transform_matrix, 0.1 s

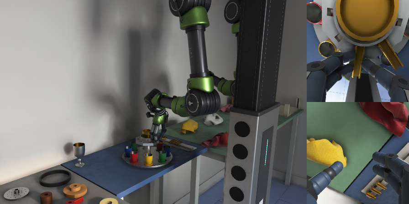R 389 -376 1003, 0 0 -100, -65 76 0, 47, tips 0 -33 146, 12 31 147, -12 31 147. L 335 87 922, 8 5 -100, 5 -100 -4, 10, tips 0 14 145, 12 -13 147, -12 -13 146. Base. Camera -530 1118 1410, 64 -74 -21, -75 -66 1
right matrix: -0.762 -0.647 -0.001 0.389 -0.647 0.762 -0.002 -0.376 0.002 -0.001 -1.000 1.003; gripper: 0.047; thumb: 0.000 -0.033 0.146; index: 0.012 0.031 0.147; middle: -0.012 0.031 0.147
left matrix: 0.996 0.046 0.083 0.335 0.042 -0.998 0.047 0.087 0.085 -0.044 -0.995 0.922; gripper: 0.010; thumb: 0.000 0.014 0.145; index: 0.012 -0.013 0.147; middle: -0.012 -0.013 0.146
base: 0.000 0.000 0.000

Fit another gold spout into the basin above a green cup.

right matrix: -0.762 -0.647 -0.002 0.389 -0.647 0.762 -0.002 -0.376 0.003 -0.001 -1.000 1.003; index: 0.012 0.032 0.147
left matrix: 0.996 0.045 0.083 0.334 0.041 -0.998 0.048 0.087 0.085 -0.044 -0.995 0.922; gripper: 0.000; thumb: 0.000 0.008 0.143; index: 0.012 -0.006 0.144; middle: -0.012 -0.008 0.144
